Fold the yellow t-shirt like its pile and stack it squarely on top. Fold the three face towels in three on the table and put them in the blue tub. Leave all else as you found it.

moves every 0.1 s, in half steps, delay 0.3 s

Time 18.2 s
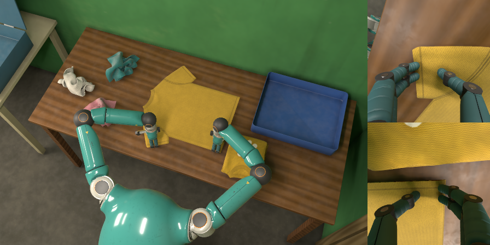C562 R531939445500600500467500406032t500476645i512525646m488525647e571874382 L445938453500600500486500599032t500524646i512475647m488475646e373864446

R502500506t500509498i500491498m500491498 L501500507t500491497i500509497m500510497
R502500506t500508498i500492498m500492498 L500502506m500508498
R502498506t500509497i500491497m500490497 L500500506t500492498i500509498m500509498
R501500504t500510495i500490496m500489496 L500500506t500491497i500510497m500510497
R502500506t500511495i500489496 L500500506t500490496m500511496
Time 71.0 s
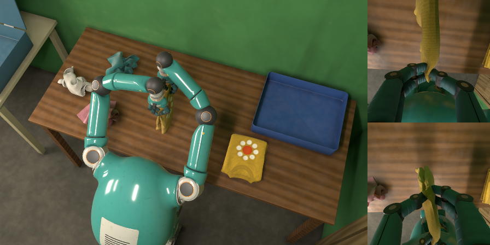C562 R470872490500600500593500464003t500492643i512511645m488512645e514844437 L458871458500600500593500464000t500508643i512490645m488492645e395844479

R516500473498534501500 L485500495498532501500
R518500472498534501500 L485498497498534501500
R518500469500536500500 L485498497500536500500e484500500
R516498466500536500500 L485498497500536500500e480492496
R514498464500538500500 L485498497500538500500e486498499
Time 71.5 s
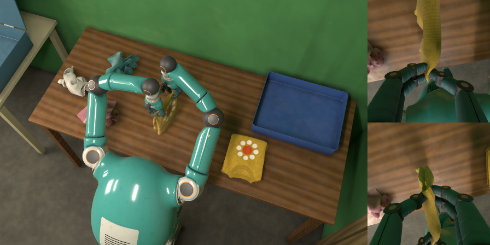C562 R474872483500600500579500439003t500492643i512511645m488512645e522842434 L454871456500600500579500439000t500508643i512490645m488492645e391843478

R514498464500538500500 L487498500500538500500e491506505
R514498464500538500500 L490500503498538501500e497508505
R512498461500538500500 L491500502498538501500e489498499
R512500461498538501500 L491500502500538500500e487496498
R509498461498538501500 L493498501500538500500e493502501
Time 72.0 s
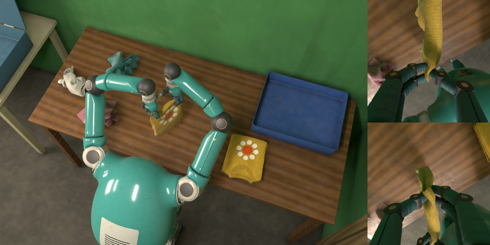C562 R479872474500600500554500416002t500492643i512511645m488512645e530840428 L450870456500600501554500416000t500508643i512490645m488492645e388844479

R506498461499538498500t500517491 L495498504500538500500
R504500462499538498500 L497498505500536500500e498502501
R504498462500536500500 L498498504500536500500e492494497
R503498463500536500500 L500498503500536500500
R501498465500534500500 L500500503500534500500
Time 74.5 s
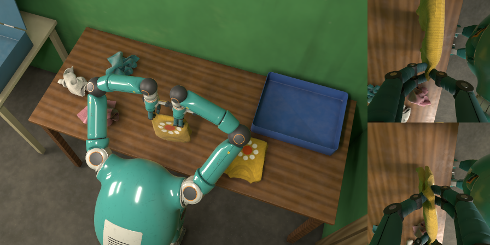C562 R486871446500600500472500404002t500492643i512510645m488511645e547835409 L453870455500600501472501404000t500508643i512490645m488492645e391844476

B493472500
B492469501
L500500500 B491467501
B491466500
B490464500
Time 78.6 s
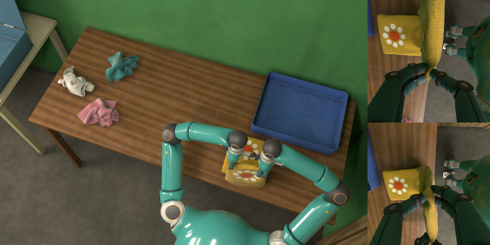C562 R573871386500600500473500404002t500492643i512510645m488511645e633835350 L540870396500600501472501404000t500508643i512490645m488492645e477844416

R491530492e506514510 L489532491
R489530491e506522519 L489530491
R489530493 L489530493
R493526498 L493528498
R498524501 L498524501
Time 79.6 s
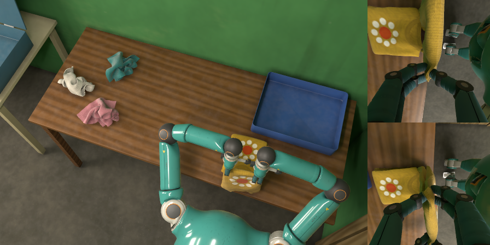C562 R569885385500600500473500404002t500492643i512510645m488511645e636842354 L537884394500600501473501404000t500508643i512490645m488492645e473851420

R511504541 L511506541e496496498
R510504539 L512506539
R512504539 L512506539
R512506539 L512504539
R510506539 L511506538
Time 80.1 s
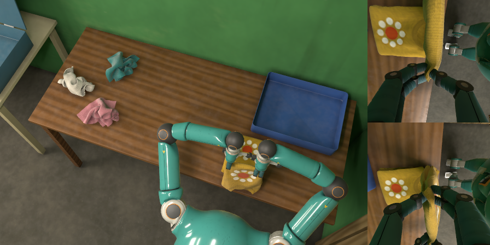C562 R572887394500600499473499404002t500492643i512510645m488511645e635844358 L540886404500600500473500404000t500508643i512490645m488492645e472851420

R510512536 L510514536e500500500
R510520533 L509522535e496492495
R510524533 L510524533e497500500
R509524532 L510524531
R504516520 L506516519
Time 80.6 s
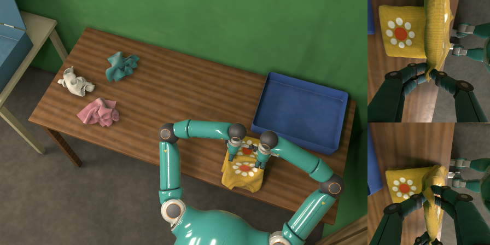C562 R575890404500600499473499404002t500492643i512510645m488511645e634847361 L542889414500600500472500404000t500508643i512490645m488492645e473852420

hold
hold
hold
hold
hold
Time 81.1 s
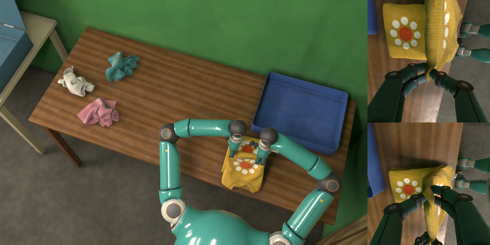C562 R576894409500600499473500404002t500492643i512510645m488511645e633849363 L544892418500600500472500404000t500508643i512490645m488492645e473853421

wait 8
R507510520 L507510520
R512518542 L511520541
R514524551 L514524551
R513524549 L516524550
R513522546 L515522548
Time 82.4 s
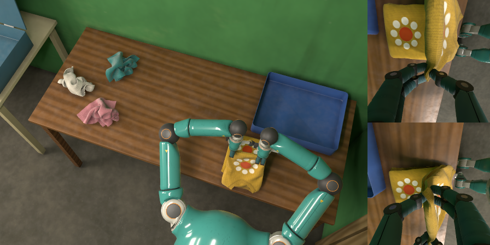C562 R577894410500600500473500404002t500492643i512510645m488511645e633850364 L544893419500600501473501404000t500508643i512490645m488492645e473854422

R513522546 L513524546
R512528545 L512530542
R511536541 L512536539
R511536538 L511538538
R511536538e490514513 L511536538e511514504
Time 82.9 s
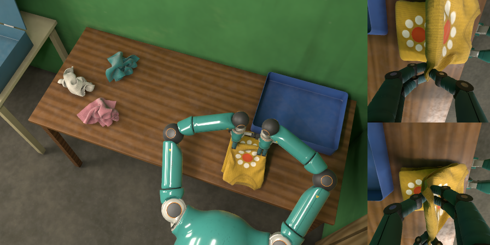C562 R581900423500600499473499404002t500492643i512510645m488511645e630854369 L548899433500600500473500404000t500508643i512490645m488492645e477859424

R510536539 L510536536
R510536536 L510536536
R509538535 L510540533
R510538533 L509540532
R509540532501500502500 L510540531
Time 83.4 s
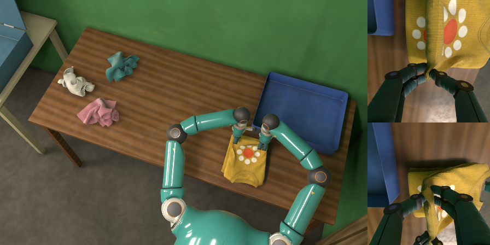C562 R584910434500600499473500404002t500492643i512510645m488511645e627859374 L551909443500600500473500404000t500508643i512490645m488492645e481864425

R507540530 L509540529
R507536523 L507536523
R506530519 L504530517
R505526515 L505528515
R503526513 L506526513
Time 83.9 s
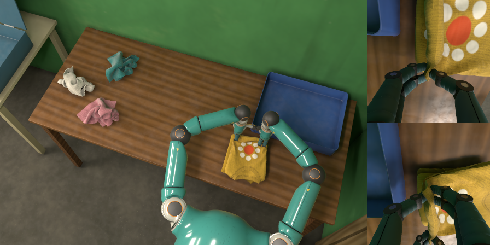C562 R586921442500600499473499404002t500492643i512510645m488511645e624866378 L553919452500600500472500404000t500508643i512490645m488492645e485870427

R502516509 L502516509
hold
hold
hold
hold
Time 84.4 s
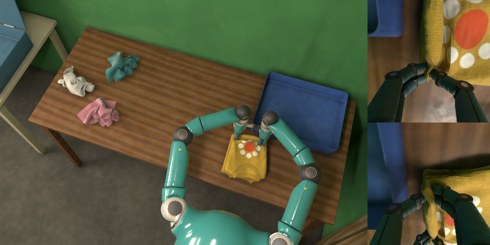C562 R587927446500600500473500404002t500491643i512510645m488511645e622870380 L555926455500600500473500404000t500508642i512490645m488492645e487874427

R500502503i500486494m500485494 L500502503t500484492m500514494
R501500504t500508496i500493497m500492497 L501500504t500492496i500507497m500506497
R501500504t500494501i500505500m500504500 L501498504t500507501i500495500m500493500
R501498504t500485502i500513501m500512501 L501498504t500516503i500487502m500485502
R501498504t500484502i500514501m500514501 L501496504t500518503i500486501m500484502
R501496504t500485502i500513502m500513502 L501496504t500516502i500488501
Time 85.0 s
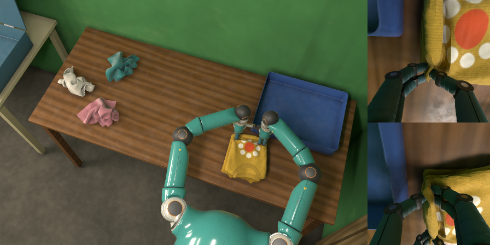C562 R587927446500600500473500404002t500491643i512510645m488511645e622870380 L555926456500600501473500404000t500508643i512490645m488492645e487874427

R501496502t500494501i500506501m500505501 L503496503t500511501i500495500m500495500
R501496502t500499500i500501500 L503496503t500507501m500499500
R502494506t500502500i500499500m500499500 L502494506
R503490510 L503492510t500497500
R503490513 L505492512t500495500
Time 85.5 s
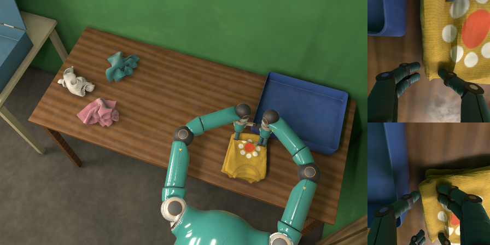C562 R588926447500600500473500404035t500473646i512525647m488525647e621870381 L555925457500600501472501404035t500528645i512475647m488476647e488873427

R505490512 L505490512
R503490510 L503490510
R503488510 L503488510
R501476507 L502474506
R500460503 L501458502
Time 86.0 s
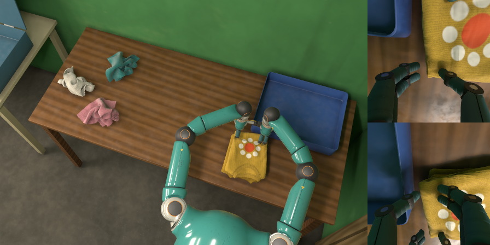C562 R589924450500600500473500404032t500475645i512524646m488524647e619869382 L556923459500600501472500404034t500526646i512475647m488476647e490873427

R500450500 L500452500
R499450493 L495452497
R499450464 L474450482
R498448433 L449446467
R497446419 L435444458
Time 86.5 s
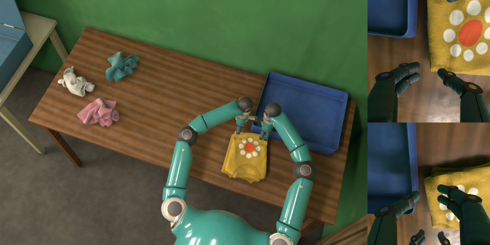C562 R589916451500600500473500404032t500475645i512524646m488524647e616866382 L556915461500600501472501404033t500526646i512475647m488476647e492869426

R495446417 L433444455e425466493
R497448416e542460454 L434444456
R496450422e535464457 L439450460
R498468452 L462468474
R500490484497500500500
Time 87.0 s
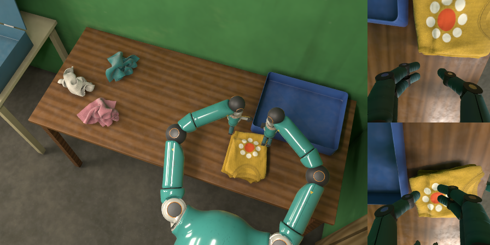C562 R588902435500600501473501404032t500475645i512524646m488524647e627857373 L544901452500600501472501404033t500526646i512475647m488476647e478861425

hold
hold
hold
hold
hold
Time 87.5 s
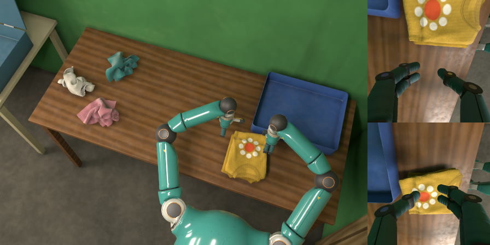C562 R588895425500600500473500404032t500475645i512524646m488524647e632853367 L535894447500600501472501404033t500526646i512475647m488476647e469858423

B500502500
B500504500
B501506500
B501508500
R500500500 B501511500
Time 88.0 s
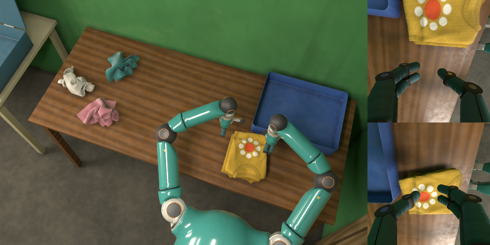C562 R587895425500600499473499404032t500475645i512524646m488524647e631853367 L535894447500600501472501404033t500526646i512475647m488476647e468858423

B501513500
B502514500
B502516500
B502518500
B502520500
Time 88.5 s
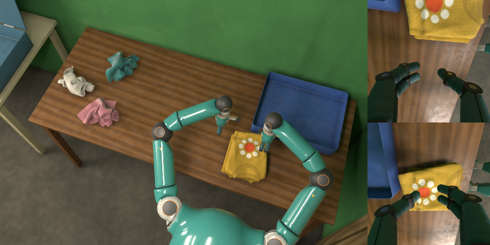C562 R582895427500600499473499404032t500475645i512524646m488524647e627853369 L530894449500600501472501404033t500526646i512475647m488476647e464858425

B502522500
B502523500
B502525500
B503527500
B503528499
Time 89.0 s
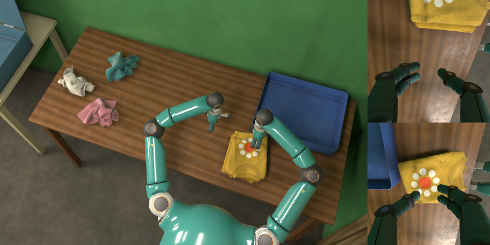C562 R573895432500600499473499404032t500475645i512524646m488524647e618853374 L520894453500600501472501404033t500526646i512475647m488476647e455858429

B503530499
B503531500
B503533500
B503534500
B503535500
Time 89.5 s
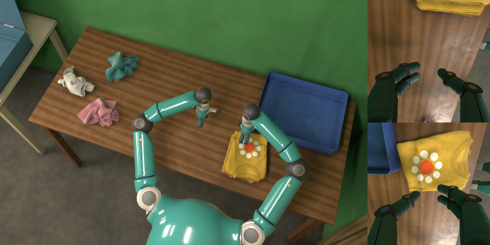C562 R559895438500600499472499404032t500475645i512524646m488524647e605853380 L507894460500600501472501404033t500526646i512475647m488476647e442858436

B504536500
B504537500
B504538500
B504538500
B504539499
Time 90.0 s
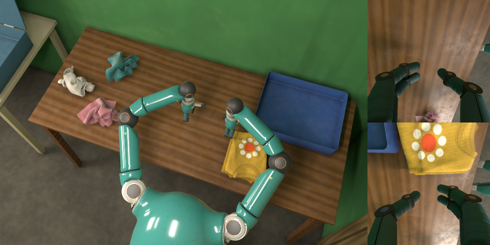C562 R542895446500600499472499404032t500475645i512524646m488524647e588853387 L490894468500600501472501404033t500526646i512475647m488476647e425858444

B504540499
B504541500
B504541500
B504541500
B504541500
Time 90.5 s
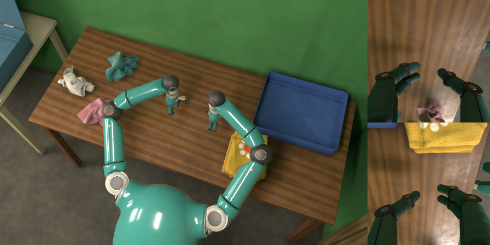C562 R523895455500600499472499404032t500475645i512524646m488524647e569853396 L471894477500600501472501404033t500526646i512475647m488476647e407858453

B504541500
B504541500
B504541500
B504540500
B504540499
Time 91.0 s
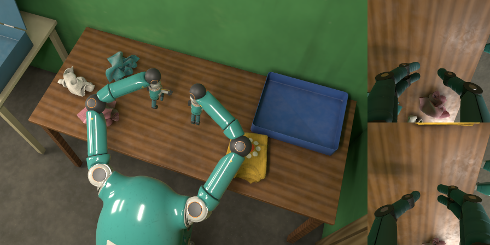C562 R503895464500600499472499404032t500475645i512524646m488524647e549853406 L451894486500600501472501404033t500526646i512475647m488476647e386858462

B504540499
B504539500
B504538500
B503538500
B503537500
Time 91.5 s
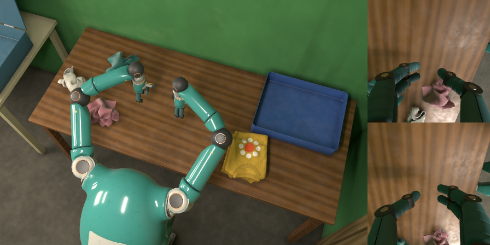C562 R483895474500600499472499404032t500475645i512524646m488524647e529853415 L431894496500600501472501404033t500526646i512475647m488476647e367858471

B504536500
B504534500
B503533500
B503532500
B503531499
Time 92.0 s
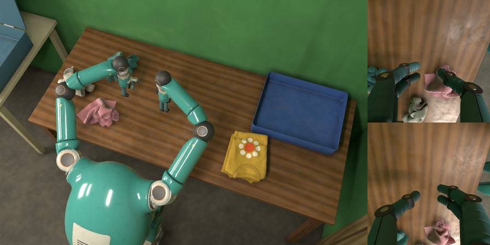C562 R465895482500600499472499404032t500475645i512524646m488524647e510853423 L413894504500600501472501404033t500526646i512475647m488476647e348858480

B503530499
B503528500
B503526500
B502524500
B502523500
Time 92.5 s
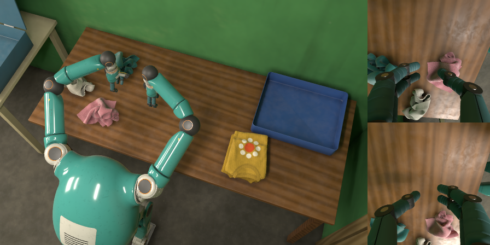C562 R450895489500600499472499404032t500475645i512524646m488524647e495853431 L398894511500600501472501404033t500526646i512475647m488476647e333858487

B502522500
B502520500
B502517500
B502515500
B501514500
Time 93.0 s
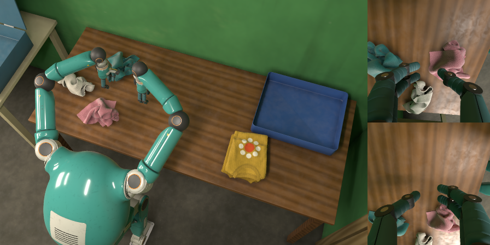C562 R438895495500600499472499404032t500475645i512524646m488524647e483853436 L386894517500600501472501404033t500526646i512475647m488476647e321858493

B501512500
B501509500
B501507500
B500506500
hold
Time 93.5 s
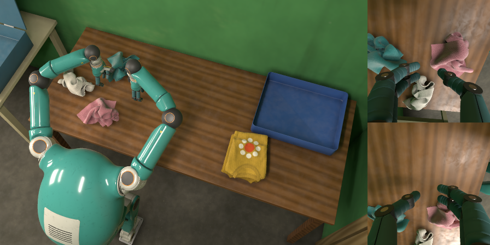C562 R431895498500600499472499404032t500475645i512524646m488524647e476853440 L379894520500600501472501404033t500526646i512475647m488476647e314858497

hold
hold
hold
hold
hold
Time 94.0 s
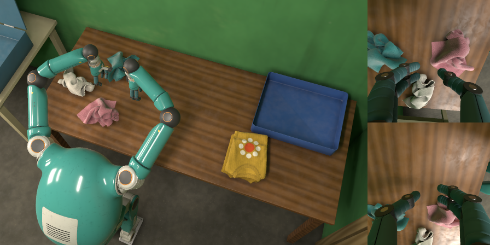C562 R430895498500600499472499404032t500475645i512524646m488524647e473853441 L378894521500600501472501404033t500526646i512475647m488476647e311858497

R477508507t500502500i500498500m500498500 L481508487500484500500
R454516513t500506499i500496499m500495499 L464514473500468500500
R441520516500498500500t500502500i500499500m500498500 L453518469500462500500
R442520515t500499500m500501500 L454518468500462500500
R442520515m500502500 L457518468500462500500
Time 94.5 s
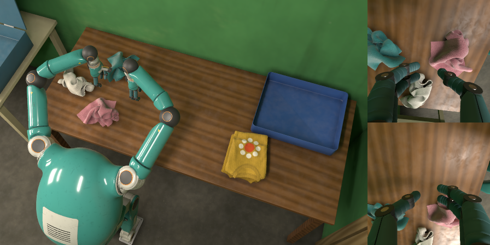C562 R427896499500600499472499404030t500476645i512523646m488523647e473853442 L375895519500600501479501402033t500526646i512475647m488476647e310858497

R442518515 L457516468499462498500
R442518515500498500500 L456516469497462500500
R443520517 L456518469498462501500
R445520515 L456518469500462500500e449498477
R445520515 L456516469500462500500
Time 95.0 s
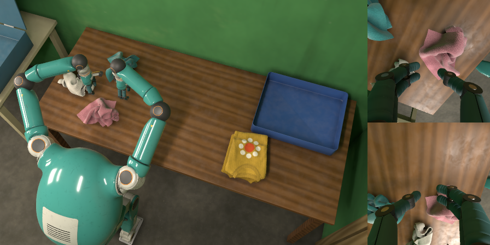C562 R411901504500600499473499404030t500476645i512522646m488523646e462854449 L363900510500600501515501401033t500526646i512475647m488476647e295859495

R442518515502498499500 L454516468500464500500
R442520515 L456518469500464500500
R443520517 L456518469499462498500
R446522514 L458520470497464500500
R459530511 L472532476498474501500
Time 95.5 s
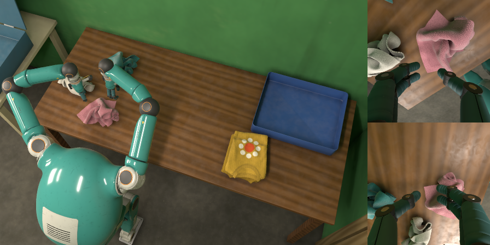C562 R396907508501600500474500403030t500476645i512522646m488523646e449857455 L351904501500600501548501412033t500526646i512475647m488476647e282860489

R474540506 L486546486500484500500
R484546506501500502500 L492554491500490500500
R483546504 L492554491500492500500
R480546504 L492554491500492500500e490508495
R481544503 L492550491500492500500
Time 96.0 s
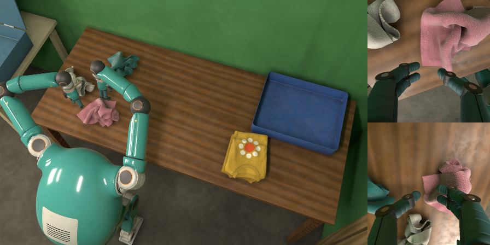C562 R385915511500600500474500403030t500476645i512522646m488523646e438861459 L344913495500600500568500427033t500526646i512475647m488476647e272863484

R488526502 L496530495
L499510498500498500500
R501500502 L500500500
hold
R500504500500498500500 L500502500
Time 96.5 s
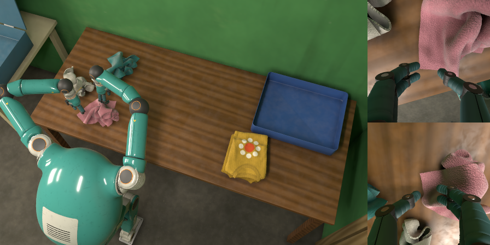C562 R381925512500600500475500403030t500476645i512522646m488523646e436867461 L342925493500600500572500431033t500526646i512475647m488476647e269865483

R500520497500494500500 L499516498500498500500
R505538496500490500500 L499532498
R506546498500490500500 L497540497500496500500
R505546496500490500500 L497540497500496500500
R502538496 L499534498
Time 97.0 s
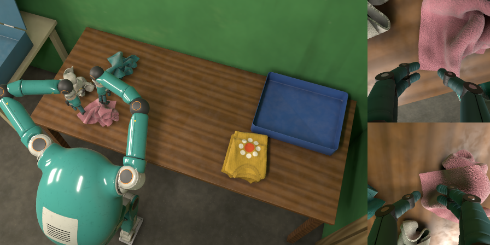C562 R381927511500600500477500403030t500476645i512522646m488523646e436867462 L342927493500600500573500432033t500526646i512475647m488476647e269866483

R502528499 L500528497
R501522502500498500500e498504501 L502524499
R500522500 L500520500
R500514500500500500500 L498512501
L500506500
